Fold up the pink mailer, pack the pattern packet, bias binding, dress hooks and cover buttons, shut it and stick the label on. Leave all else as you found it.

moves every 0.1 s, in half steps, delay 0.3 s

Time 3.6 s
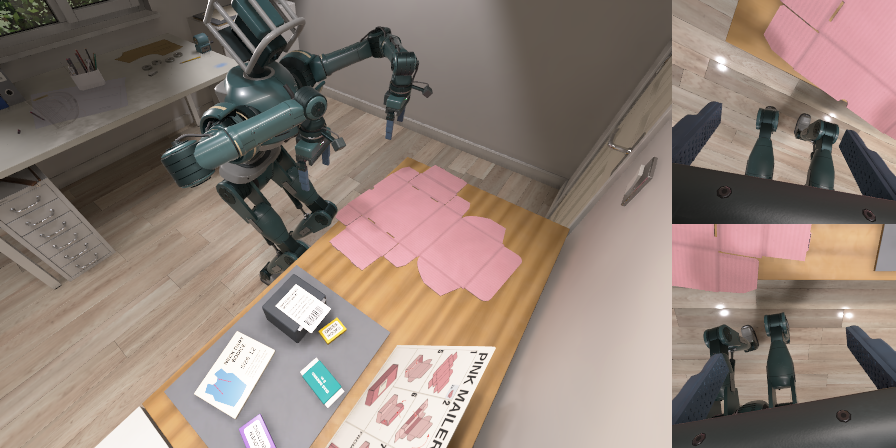C550 R482652423500600500457500410110e419609384 L546660491499600500456500410110e538616565

hold
R500494500 L500494500
R500482500e500482500 L500482500e500482500
R500466500e500464500 L500464500e500464500
R500452500e500452500 L500452500e500452500
R500446500e502452501 L500446500e498452499
R500448500e502454501 L500450500e498454499
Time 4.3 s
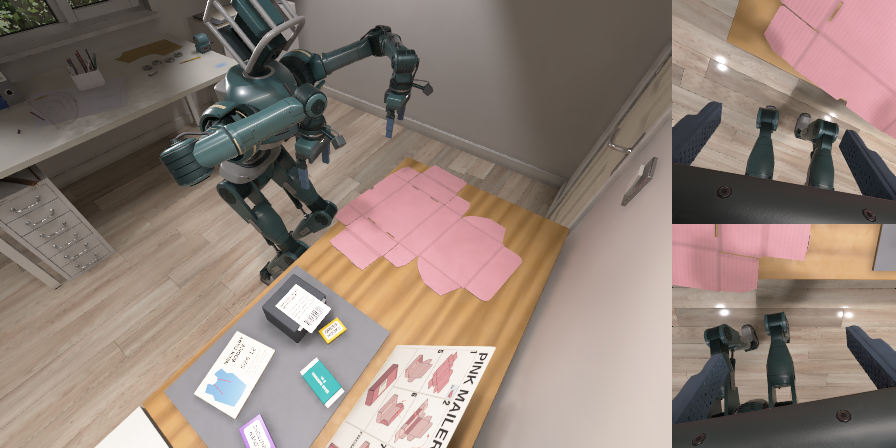C550 R482648423500600500457500410110e419605384 L546656491499600500456500410110e538612565

R500456500e500458500 L500456500e500458500
R500460500e500458500 L500460500e500458500
R500466500e500460500 L500466500e502460501
R500480500e499470497 L500480500e502472501
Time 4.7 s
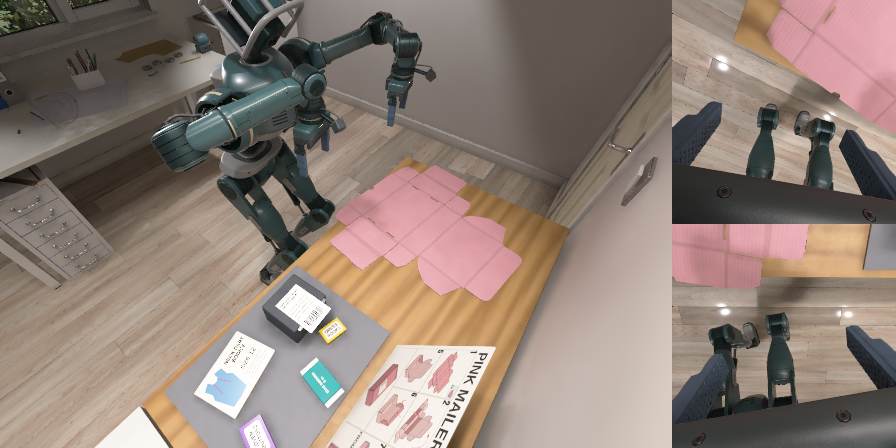C550 R482637423500600500457500410110e419596384 L546645491499600500456500410110e537602564

hold
hold
hold
hold
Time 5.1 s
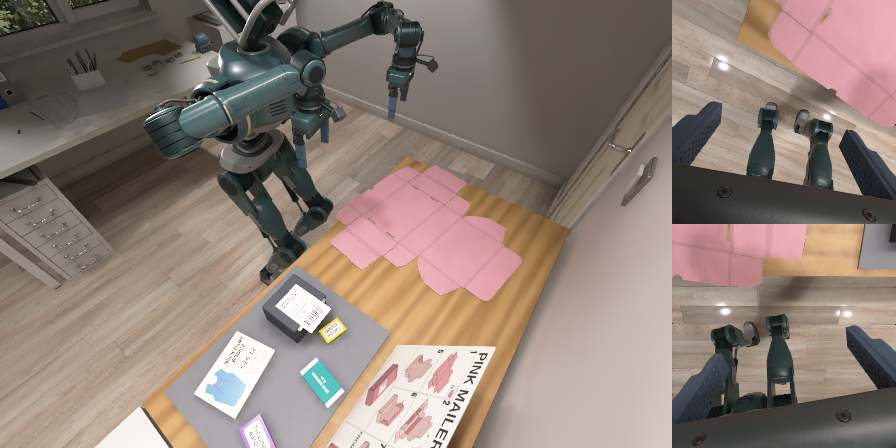C550 R482633423500600500457500410110e419590384 L546641491499600500456500410110e538596565

hold
B501502497
B504507491
B508513482
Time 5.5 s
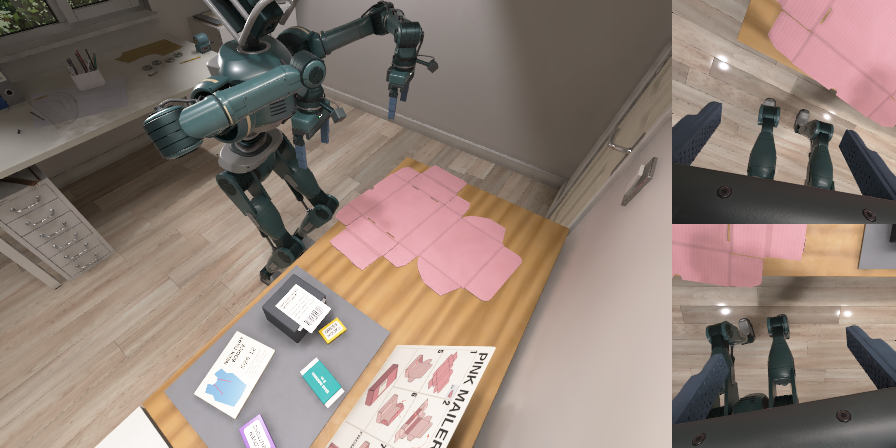C550 R482633423500600500457500410110e419590384 L546641491499600500456500410110e538597565

B513519474
B516525467
B519529461
B521532455
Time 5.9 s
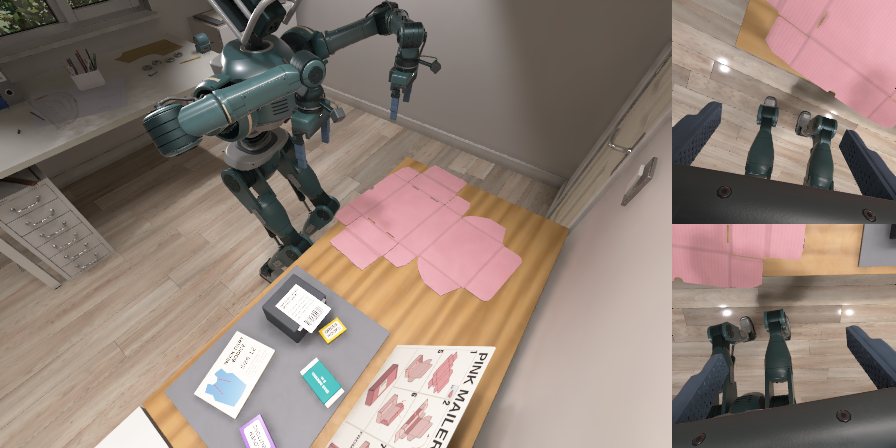C550 R483633423500600500452500412110e418590387 L550641488499600500452500412110e545597562

B524534452
B524536451
B524536451
B522534453
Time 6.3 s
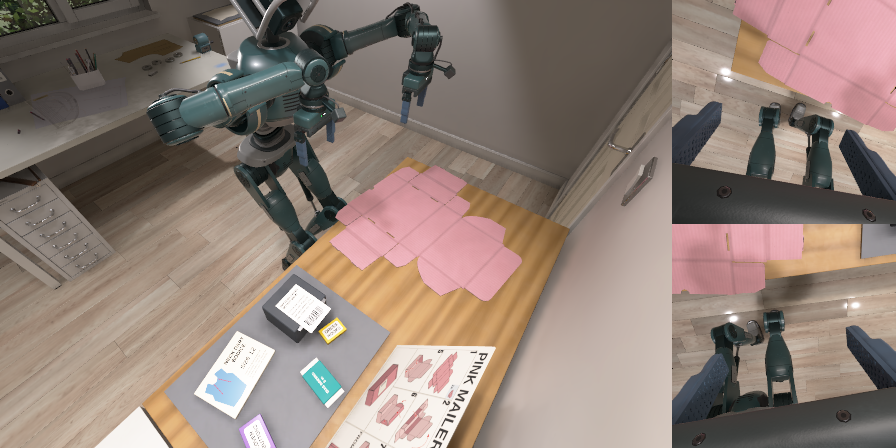C550 R485633425500600500442500419110e416590397 L560641481499600500441500419110e564597555

B521531456
B519528460
B516524467
B513519474
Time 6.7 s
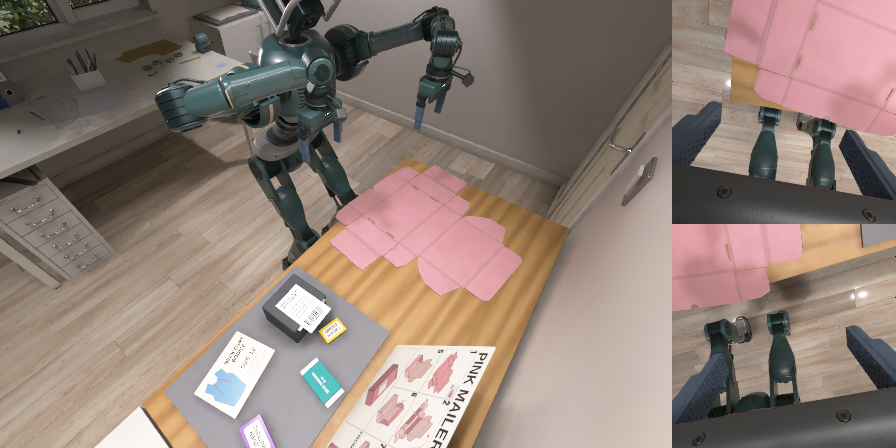C550 R488633426500600500431500427110e416590408 L570641471499600500431500428110e584597544

B508513482
B504507490
hold
hold
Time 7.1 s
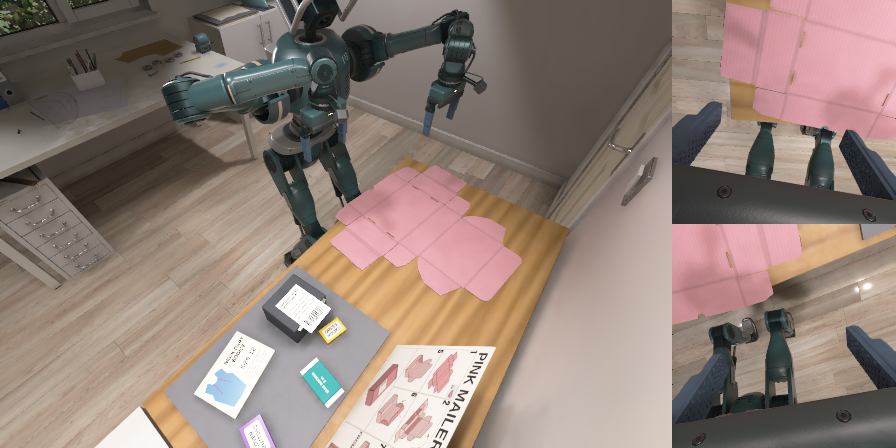C550 R490633427500600500426500433110e416590414 L575641465499600501425500434110e595597536

hold
hold
hold
hold
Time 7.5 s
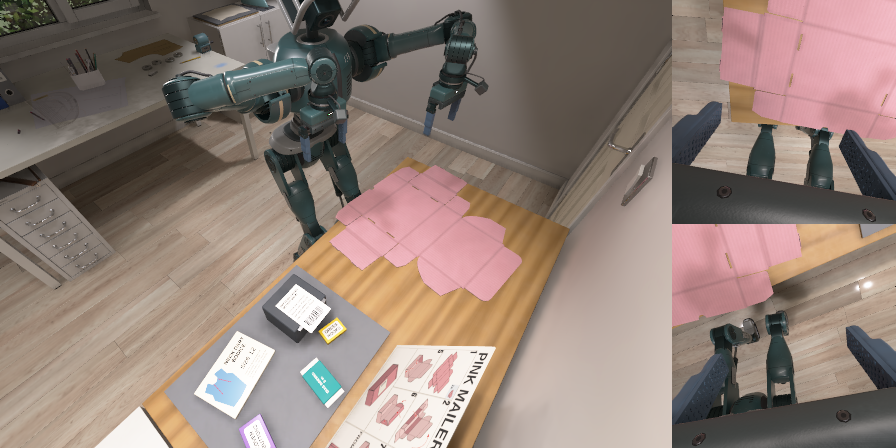C550 R490633427500600500425500434110e416590415 L575641465499600500425500434110e595597536

R502500504503502499500
R510502514508506495500
R519504526514510492500
R529504540524516489500
R540502553532524487500
R547498565542532486500e508506495
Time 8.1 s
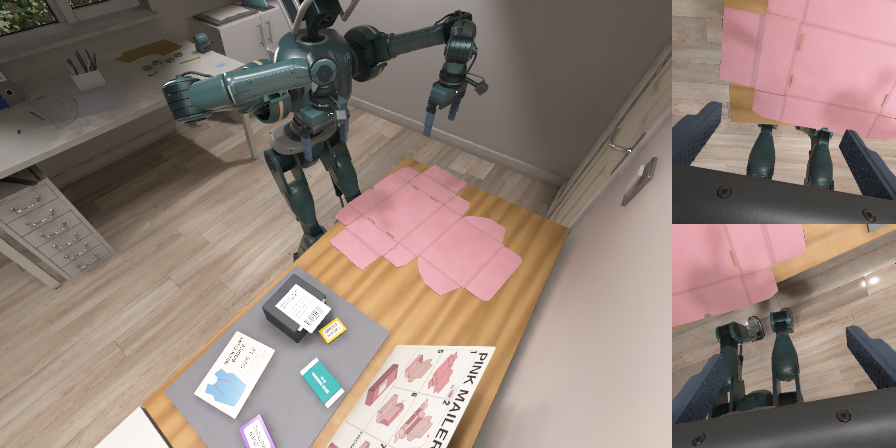C550 R492633429503600505423505437110e416590415 L575641465499600500425500434110e595597536

R555488575552538485500e508506495
R562476582561546486500
R568462583569554492500
R575444583579560498500
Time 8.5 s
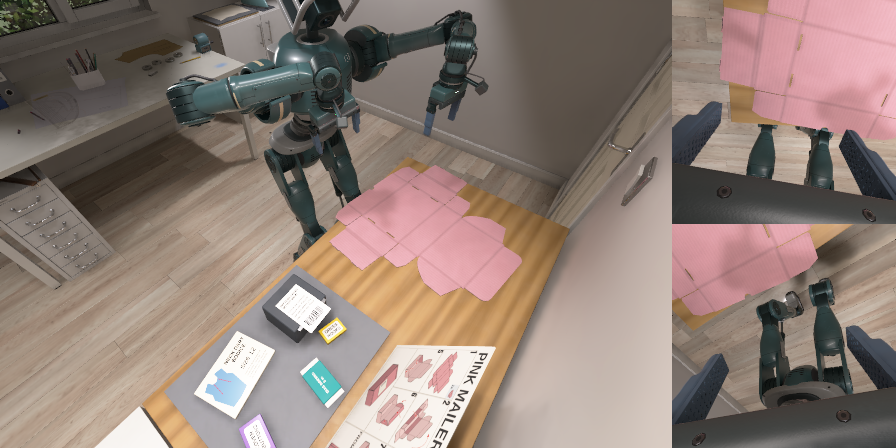C550 R501632442517594531413529460110e418592413 L575641465499600500425500434110e595597536

R580428572589564504500
R585416553599568512500
R589408532607570522500
R591404505613570531500
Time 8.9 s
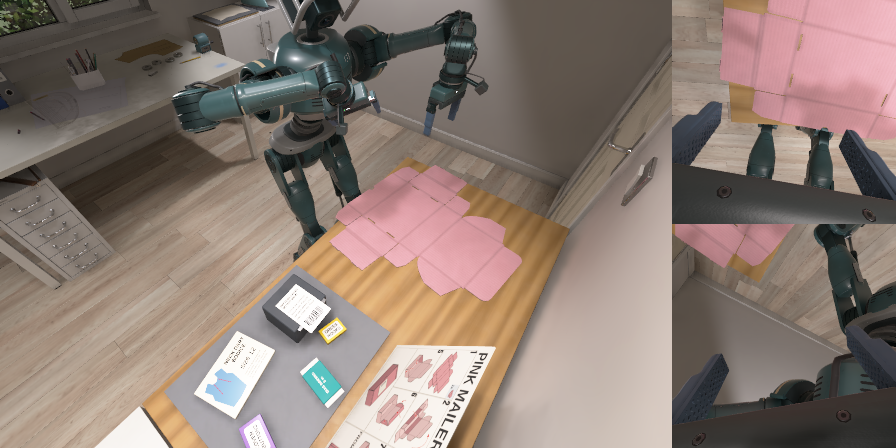C550 R517622459539566564409537518110e421595411 L575641465499600500425500434110e595597536

R591410475619568537500
R589424445623566542500
R586444420625564546500
R579470401627562547500
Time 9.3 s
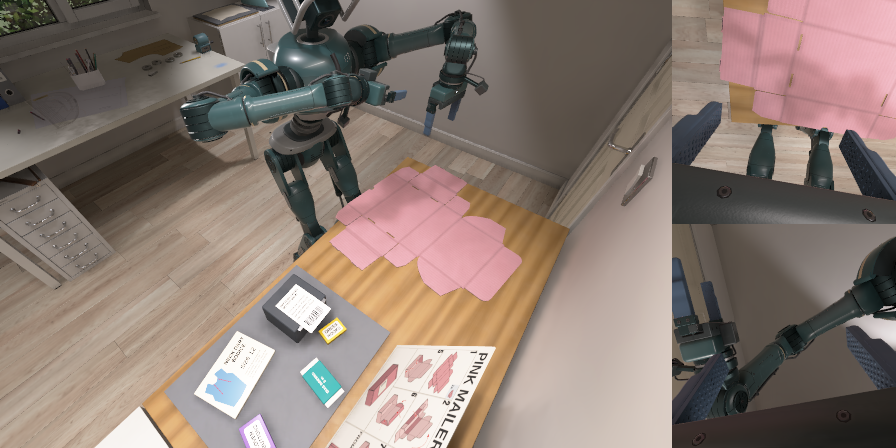C550 R535603461566520572431481569110e425600409 L575641465499600500425500434110e595597536

R569498390626558548500
R558528385627554549500
R547554388622552546500
R532574397613550545500
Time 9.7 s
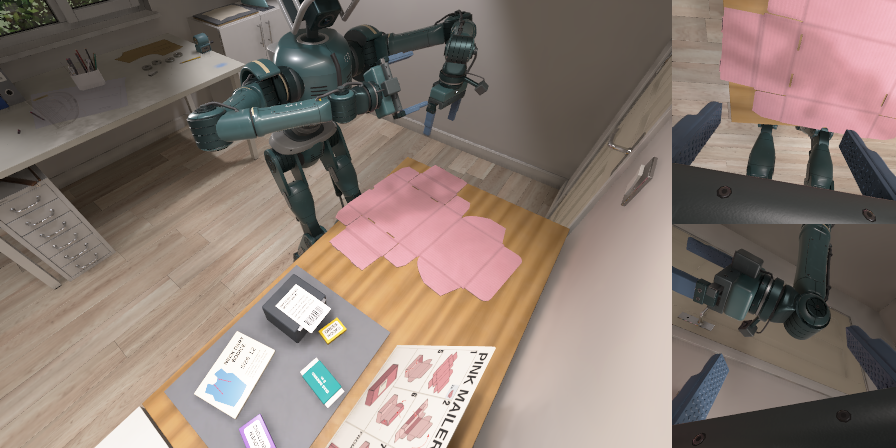C550 R552596442591494541477410538110e427604407 L575641465499600500425500434110e595597536

R518588412605548543500
R505594428595544541500
R496598446584540536500
R490590460571536533500
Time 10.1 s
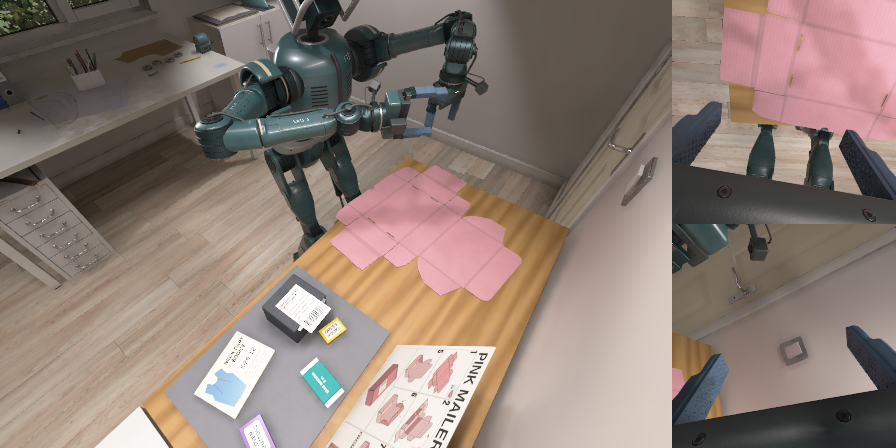C550 R559609421600507504508409458110e430609406 L575641465499600500425500434110e595597536

R485580474560532528500
R483566482549528524500
R486552489536520518500
R490536494525514513500
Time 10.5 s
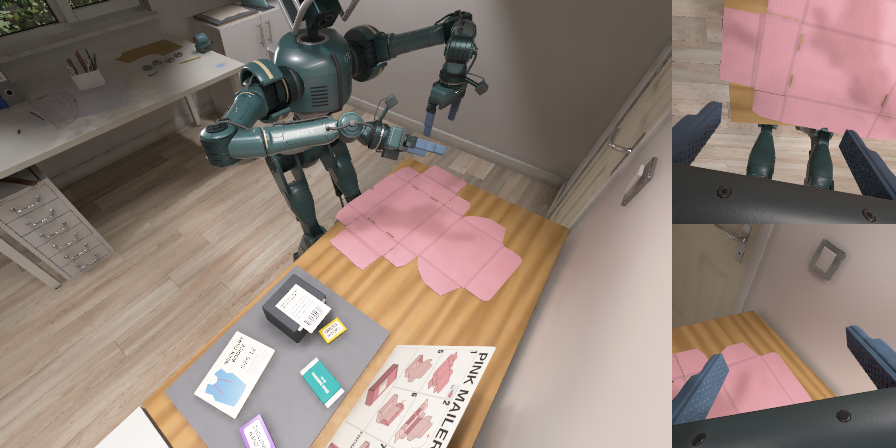C550 R557628412594533489508448415110e431613405 L575641465499600500425500434110e595597536

R494520498514508509500
hold
hold
R500502500502502501490 L497502501500500500460
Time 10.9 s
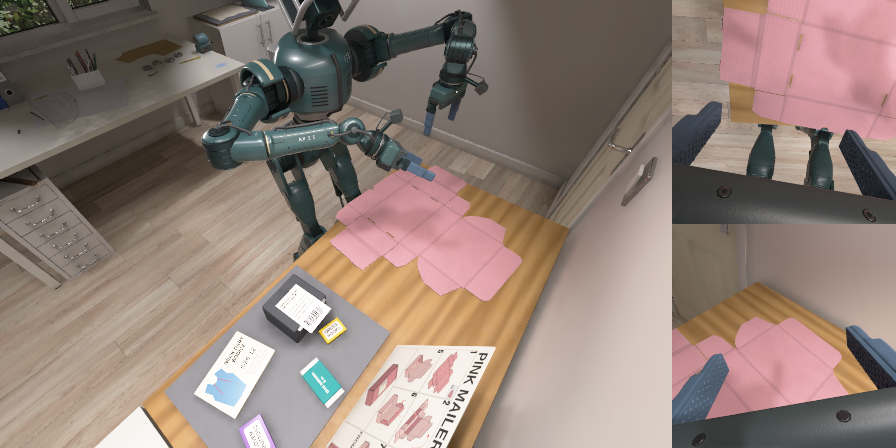C550 R555637410589544486502466406110e431614405 L575641465499600500425500434110e595597536

R495514504506510509500 L482514505498498499460
R490526512513520517500 L466528512498496496460
R488532516518526521500 L457536516498496496460
R486534515519526522500 L454536516497496498460
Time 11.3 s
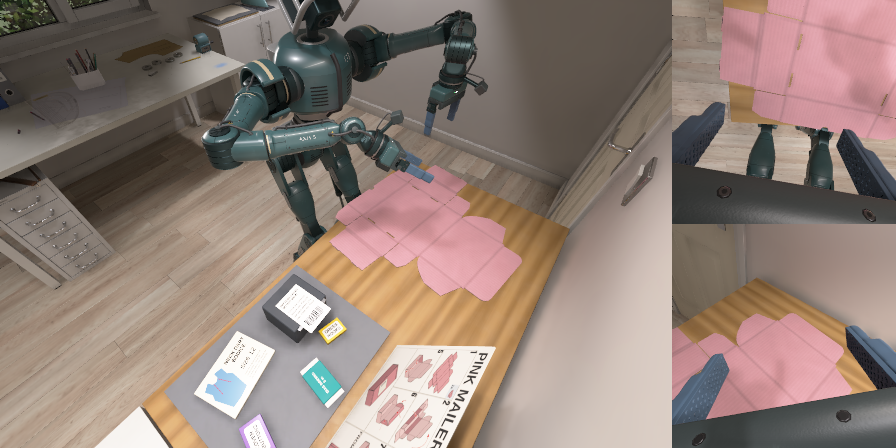C550 R554638411587547485500469405100e432614405 L574642465500600500425500434096e596597536

R487536513521526523500 L455536514495494497460
R486534515520526524500 L455536514496494495460
R486534515518526523500 L455536514498496496460
R486536515518526523500 L455536514497496498460
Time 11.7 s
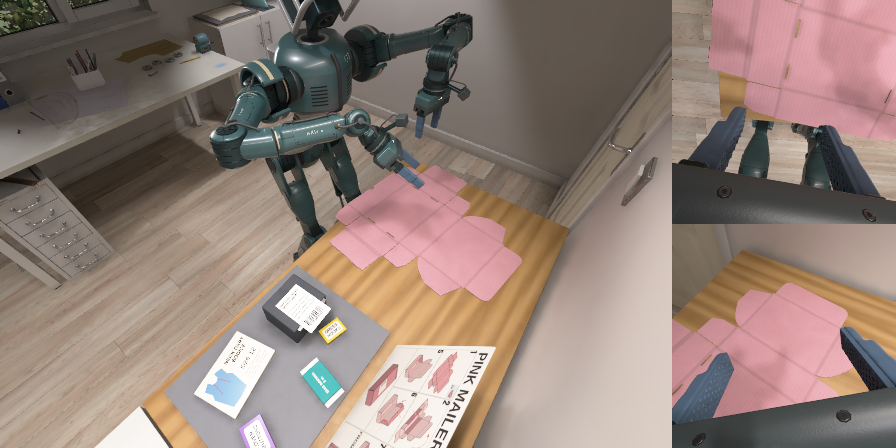C550 R551645414575562477486481403100e438613405 L565649468502600497427500431060e596599537

R486536515519528522500 L455536514497494498460
R486534515519526522500 L457536516498494496467e497502486
R486534515520526524500 L455536514498496496500e495498482
R487534513518526523500 L457536516497496498500
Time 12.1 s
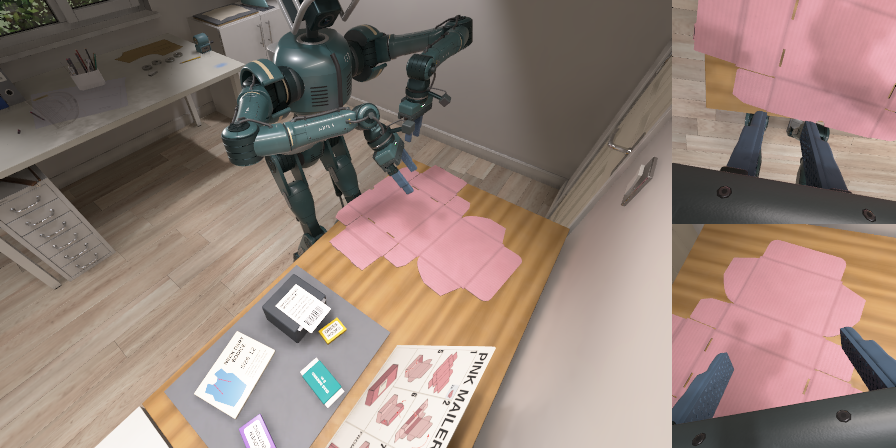C550 R549652417559577474470491405100e445612405 L555657472505600495430500428024e596600535

R488534516519526522500 L457536516495496497500
R486536515519526522500 L455536514497494498500
R486534515519526522500 L455536514498494496500
R486534515519526522500e532498509 L455536514498496496500
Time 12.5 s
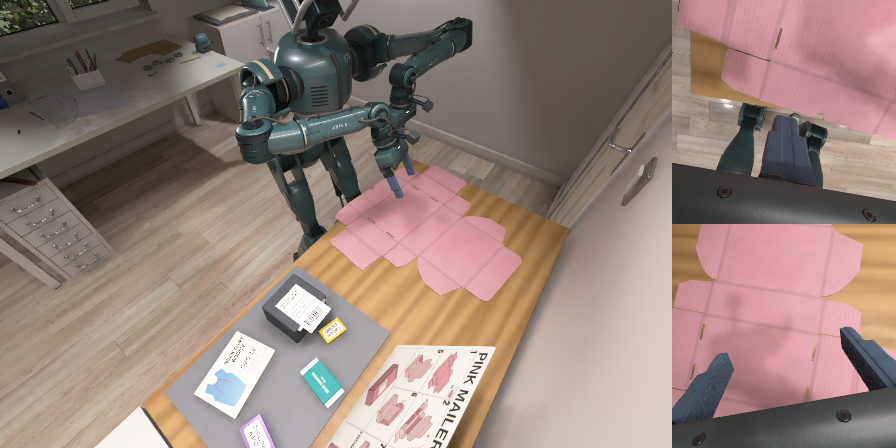C550 R546659420540588476453498412100e453611406 L546664475508599493433500426000e595601531

R488534516519526522500e532502509 L455536514496496495500
R487534513518526523500 L457534516495496497500
R486536515520526524500 L457536516497494498500
R486534515519526522500 L458534514497496498500
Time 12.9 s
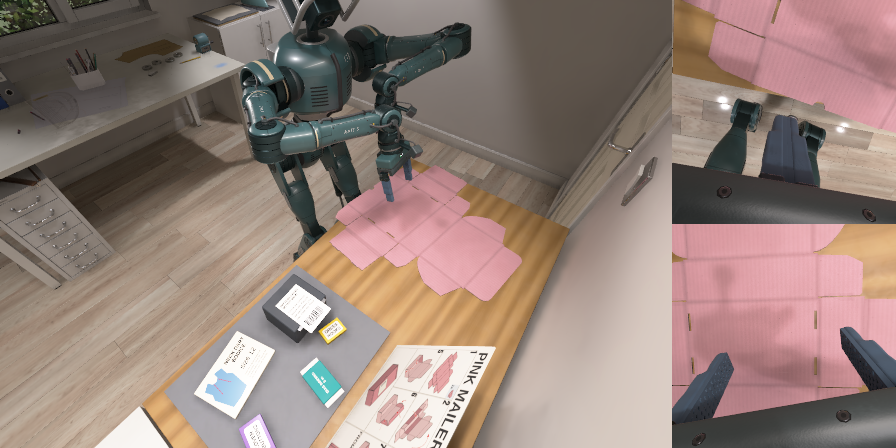C550 R543667423522596483437501422100e459612408 L537672478511599491435501424000e592602523

R492520509511516512500 L473520509
L491506504
L499500502500498500500
R500500500500500500500 L500500500
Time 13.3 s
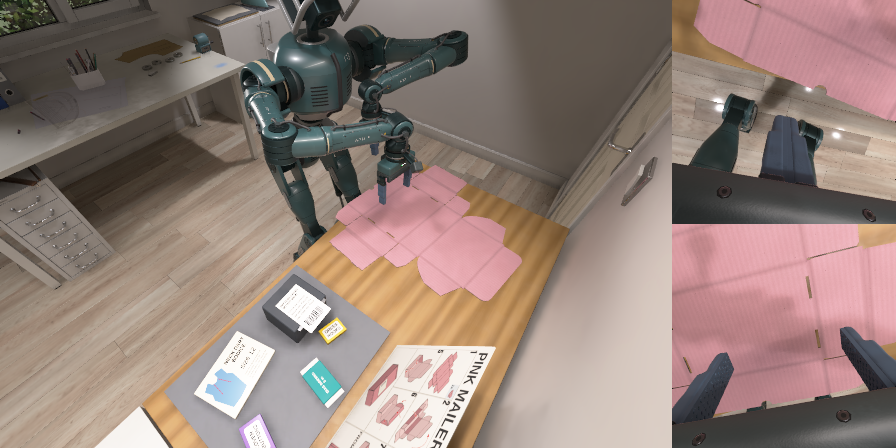C550 R540673426506600493425500434100e464615409 L529678481513598489437500422000e588604516

hold
R500500500
hold
R517510487 L520508506502502501500
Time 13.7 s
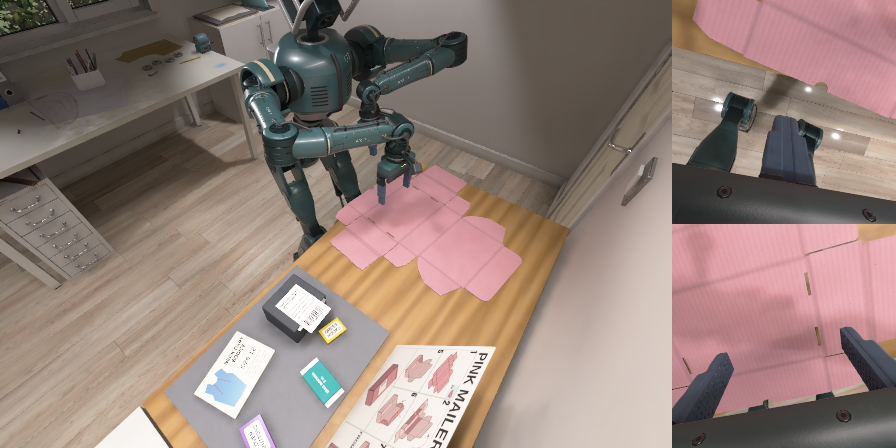C550 R540673426506600493425500434100e464615409 L529678481514598489438500421000e588604516

R547528466497498498500 L551522516504506505500
R571540448495498497500 L578532526506508506500e551518589
R578544443495500497500 L587536531507510507500e545520597
R578546440496500495500 L585534530507510507500e540522601
R574550443494498494500 L583534529507508507500e530524595
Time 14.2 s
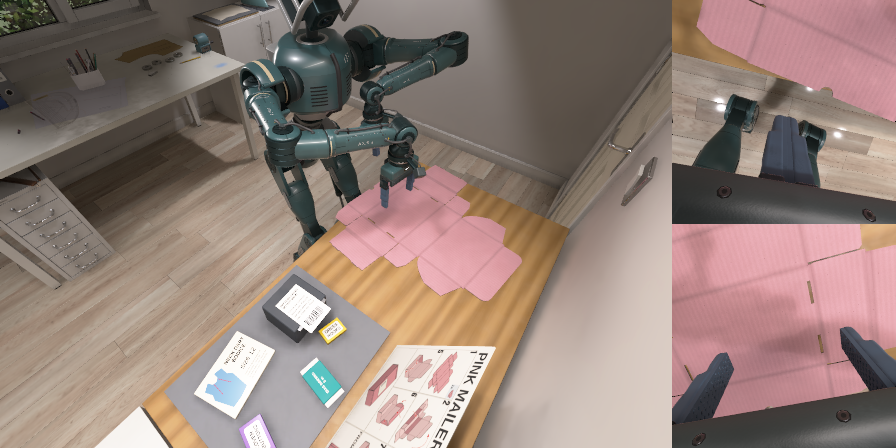C550 R546677421507599492426500433100e470618411 L536681483511599491436500423000e594607526

R561564451494498494500 L586534528506508506500e521524591
R541582469494498494500 L586534528506508506500e513520584
R521580482493500496500 L584534527507510507500e508518574
R509558494 L584534527507510507500e503516563
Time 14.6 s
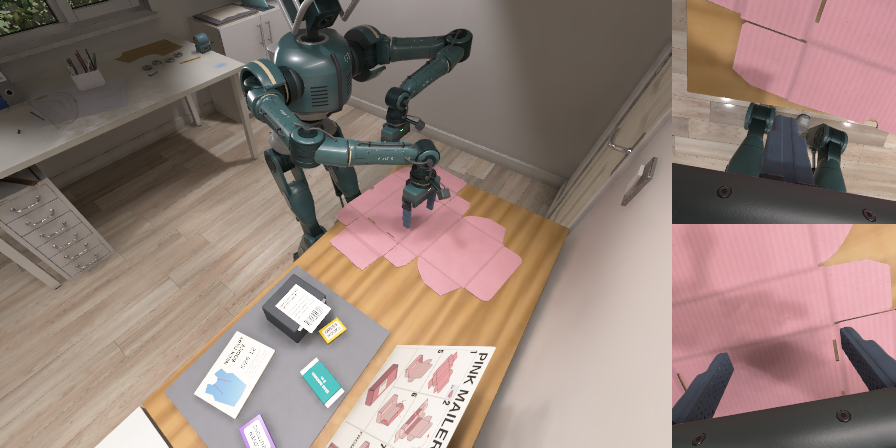C550 R562687409509599490426500433100e483625418 L554688489506600495431500428000e601612546

R501532498 L566528523504506505500
R502512501 L532514513
R500502500 L508502503
hold
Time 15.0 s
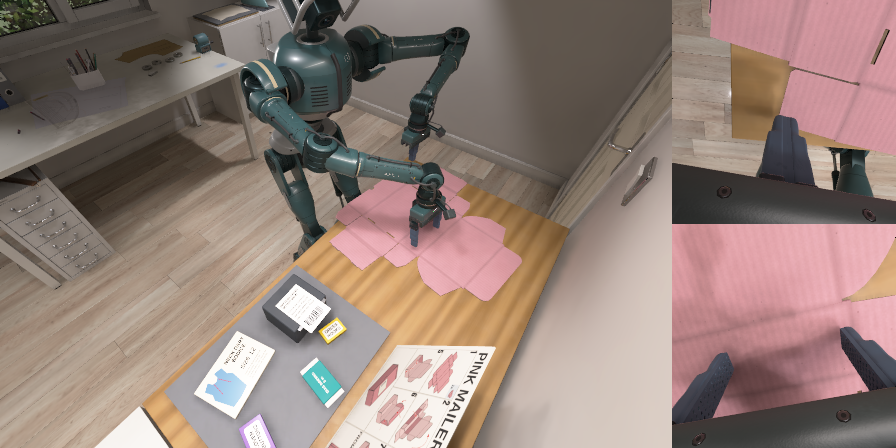C550 R566701406511599487426500433100e486632421 L572696495500600499427500432000e602616560

hold
hold
hold
hold
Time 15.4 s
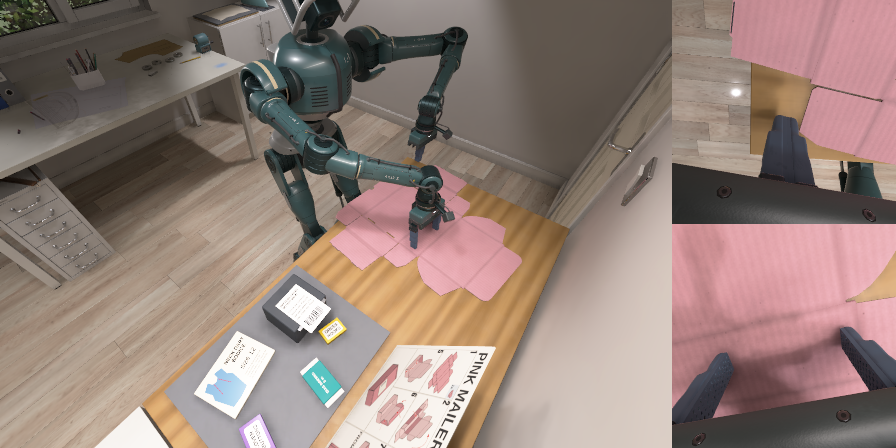C550 R566702406512598487426500433100e486632421 L574697496500600500426500432000e602616561

L498500499
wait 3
R500504500
R500508500
R500514500
R500514500
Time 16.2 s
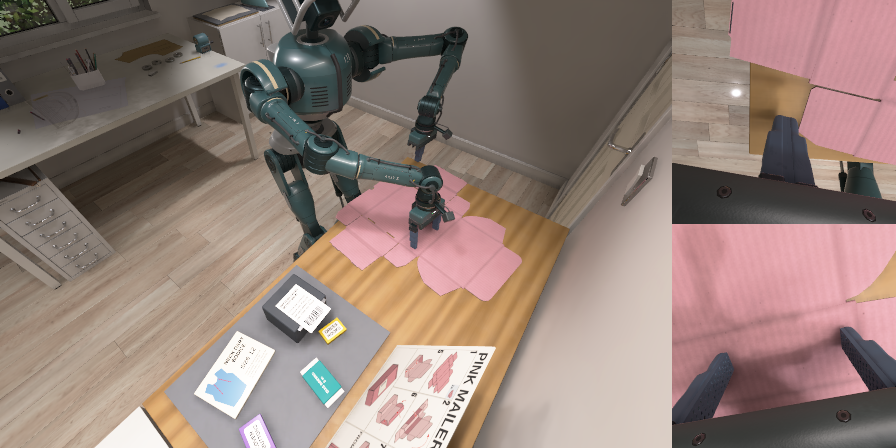C550 R566702406512598487426500433100e486632421 L574697495500600500426500432000e602616560

R500516500
L501500498502502501500
hold
L501500498500500500500
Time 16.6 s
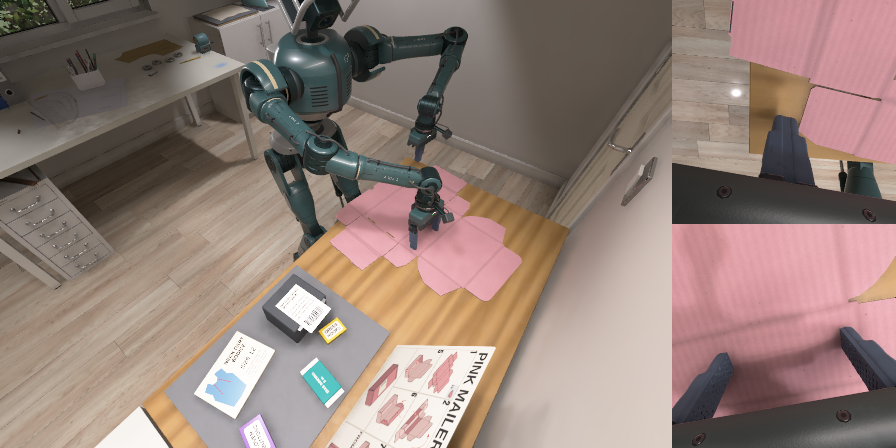C550 R566703406512598487426500433100e486633422 L573696496500600499426500432000e602616560

hold
hold
R496516502502500504500
R491516506506500506500
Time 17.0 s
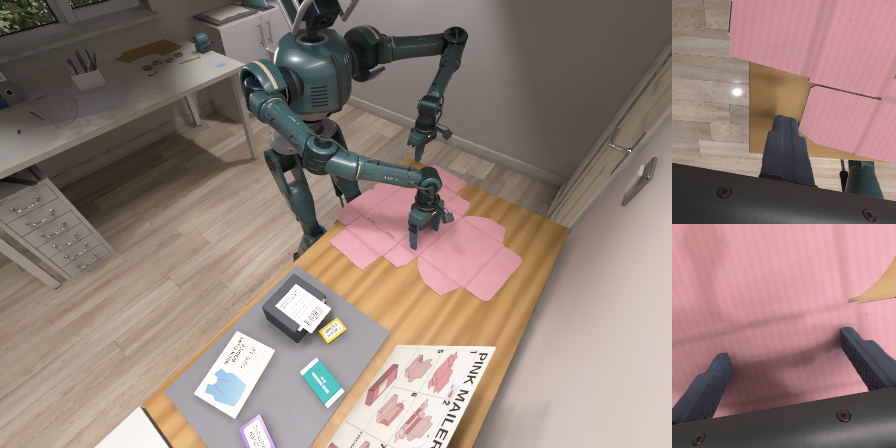C550 R566703406512598487426500433100e486633422 L573696495500600500426500433000e602616560

R486518510507500507500
R482518514509500508500
R483518513507500507500
hold
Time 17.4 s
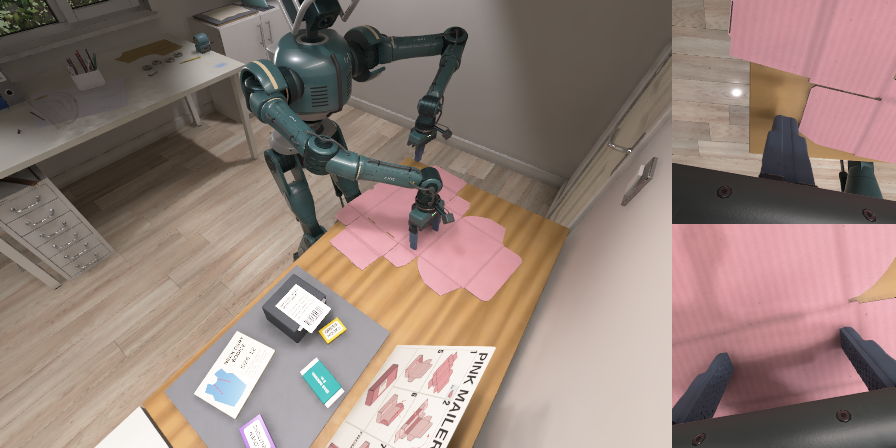C550 R566703407511599489426500433100e487633422 L574696495500600500426500433000e602616560

hold
R493518503502500504500
hold
hold
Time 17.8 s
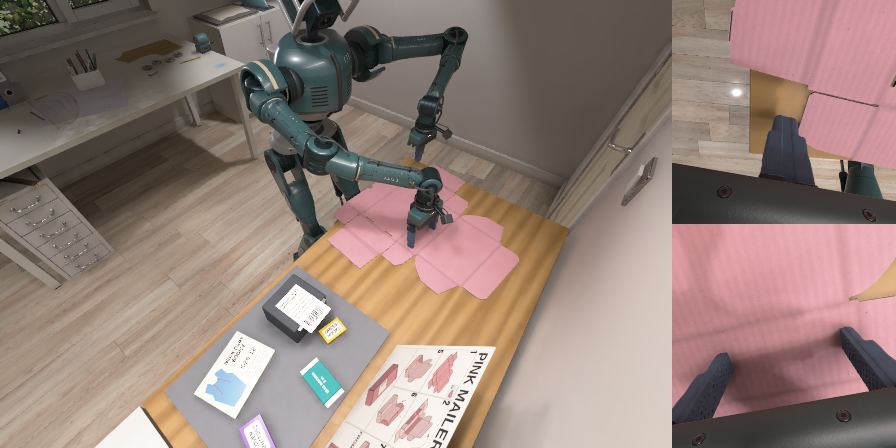C550 R564703408508599492426500433100e486633422 L573696495500600500426500433000e602616560

R493516503 L501526498
R493514503 L499546497
R493514503 L498538499
L499514497
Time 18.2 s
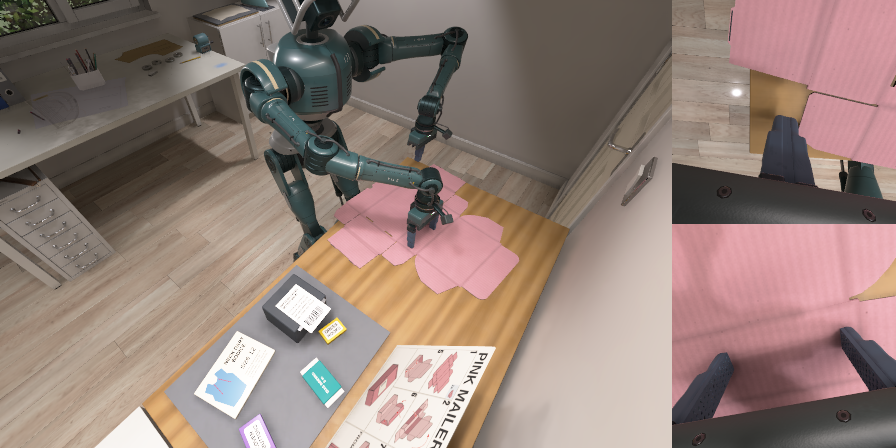C550 R564703408508599492426500433100e487634422 L573697495500600500426500433000e602616560

hold
hold
L500500500
L500504500
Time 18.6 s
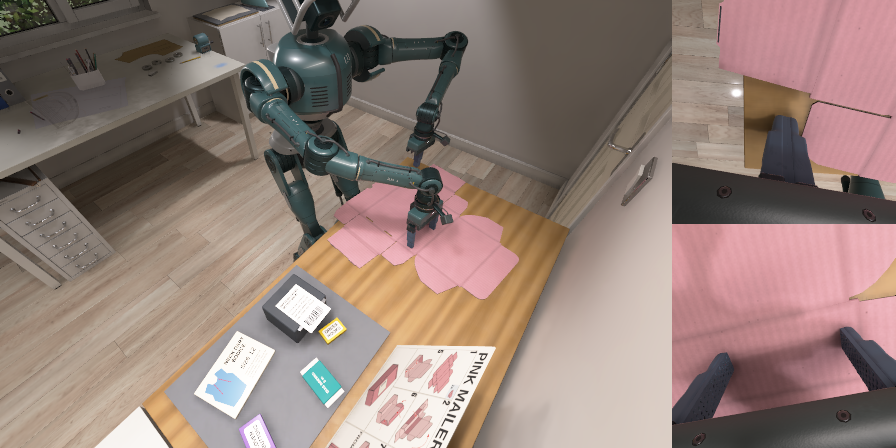C550 R564703408508599492426500433100e486634422 L573703495500600500426500433000e603619558

L500510500
L501512498
L500512500
L500512500
R500500500500500500500 L500500500
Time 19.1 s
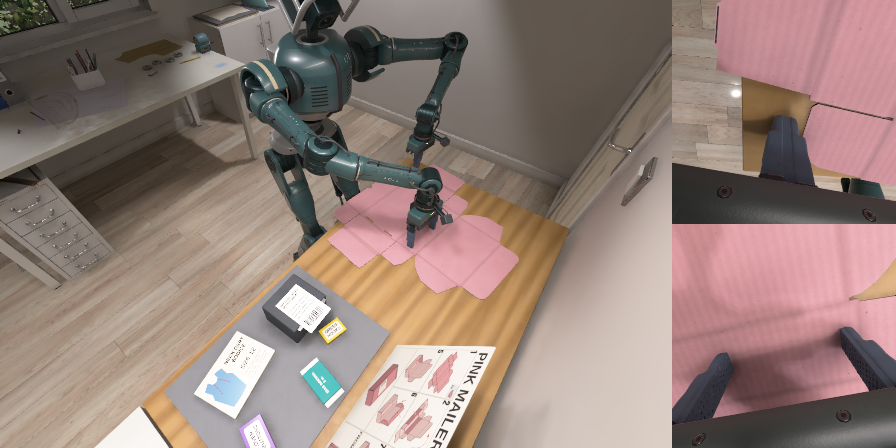C550 R564703408508599492426500433100e486634422 L573704495500600500426500433000e603619558

hold
hold
hold
hold
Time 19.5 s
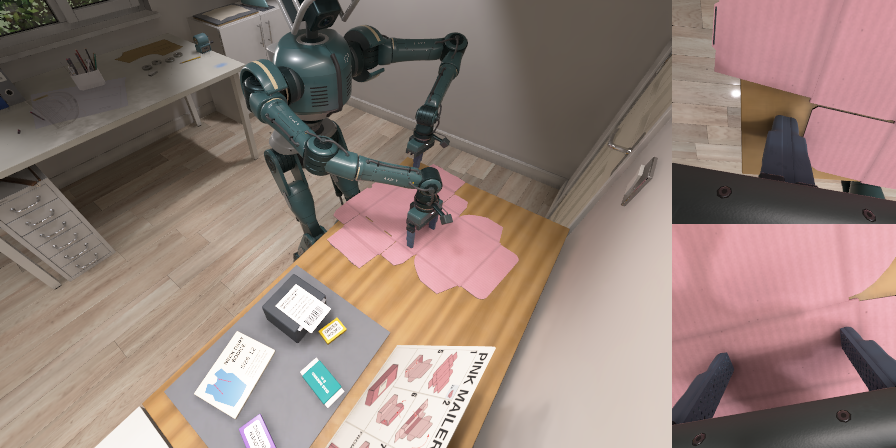C550 R564703408508599492426500433100e486633422 L573705495500600500426500433000e603620558

hold
R501504498
R501508498 L497498498
R500508500500496500500 L484500492
R500508500500490500500 L470500484500496500500
R500508500500486500500 L461500487500490500500
R500508500500486500500 L454500495500486500500
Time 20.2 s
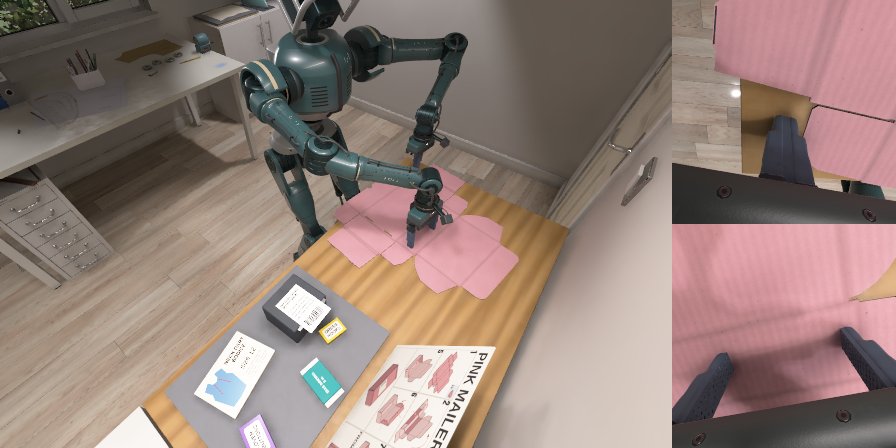C550 R564703408508599492426500433100e486634422 L573704495500600500426500433000e603620557

R499508502500488500500 L452502498500486500500
R499508502500488500500 L450502497499484502500
R499508502502488501500 L451500495499484502500
R500508500502488501500 L454496497500486500500
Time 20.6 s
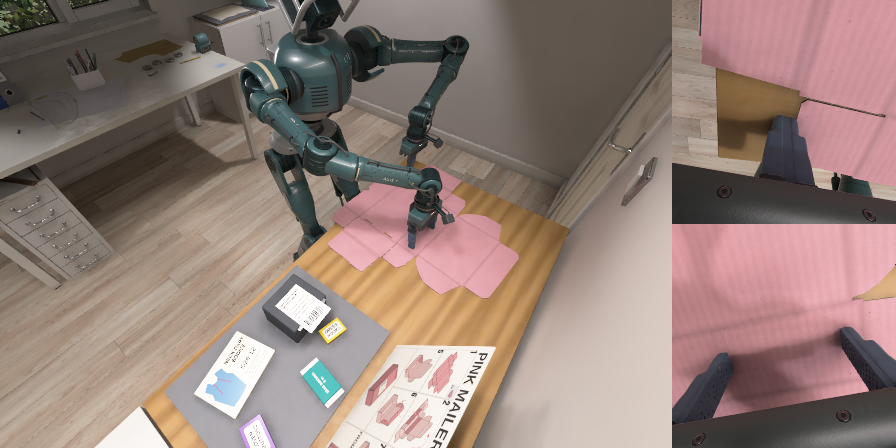C550 R564703408509599493432500427100e486634421 L564704493501600500431500428000e602621550

R500508500500492500500 L461472506494496494500e497484482
L465450514489506488500
L446460504486512484500
L421486486486512484500
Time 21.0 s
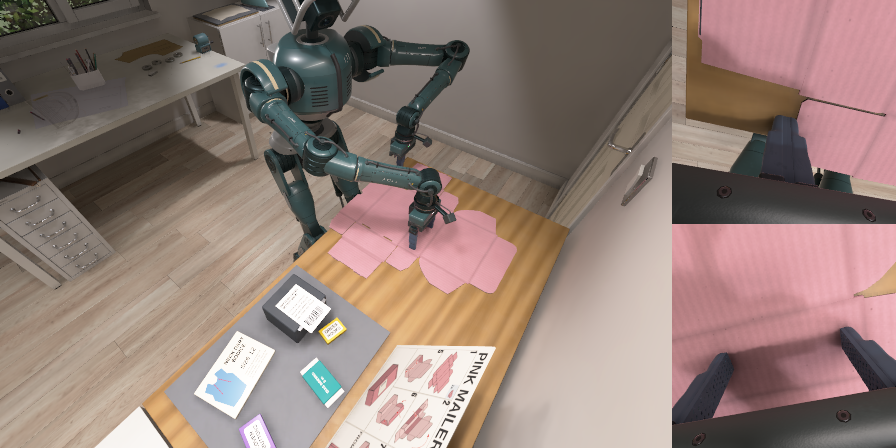C550 R564703408509599494439500421100e486634421 L554704493501600500439500421000e602621545

L410504467486514484500
L414510453486514484500e444520363
R500508500e499502502 L419514442486512484500e431522369
Re502500501 L427516440485512486500e428522389
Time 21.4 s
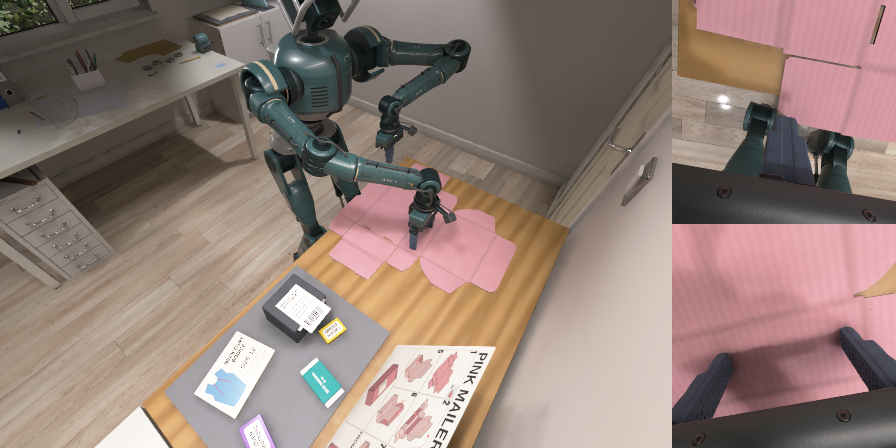C550 R564703408509599494439500421100e486634421 L541697493511599489433499426000e597620529

L455512460491508492500
hold
hold
hold
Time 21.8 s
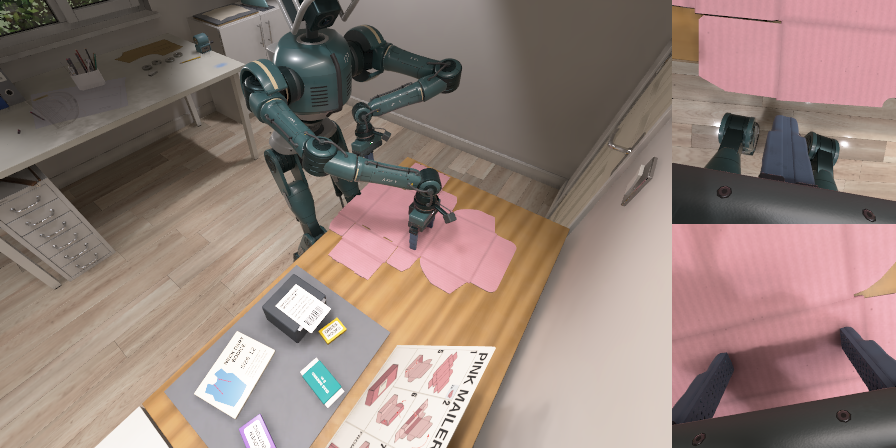C550 R564703408509599494439500421100e486634421 L525700482520595478426500432000e584624507

L501500498
hold
L503500499
L504500498
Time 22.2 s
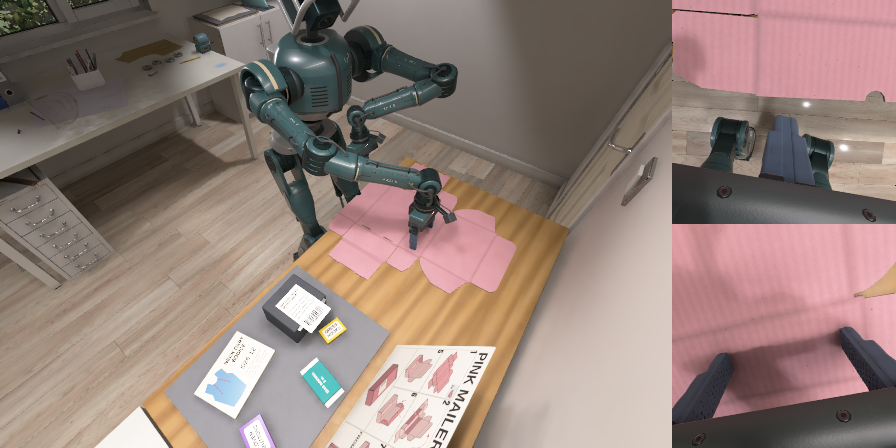C550 R564703408509599494439500421100e486634421 L524700481520595477426500433000e584624507

hold
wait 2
R500514500 L499536494491504492500
R500520500 L500568488482510484500
R500522500 L512568477478514482500
